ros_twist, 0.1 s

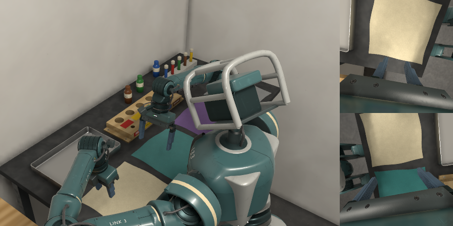R 348 -71 142, -4 27 -96, 100 2 -4, 110. L 352 197 120, 0 -17 -98, -100 2 0, 45. Base. Camera -256 798 1031, 43 -69 -58, -83 -55 4

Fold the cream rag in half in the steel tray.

right_twist: {linear: {x: -0.007, y: 0.023, z: -0.009}, angular: {x: -0.29, y: -0.06, z: -0.12}}
right_gripper: {position: 0.110}
left_twist: {linear: {x: 0.000, y: 0.000, z: 0.000}, angular: {x: 0.00, y: 0.00, z: 0.00}}
left_gripper: {position: 0.045}
cmd_vel: {linear: {x: 0.000, y: 0.000}, angular: {z: 0.00}}
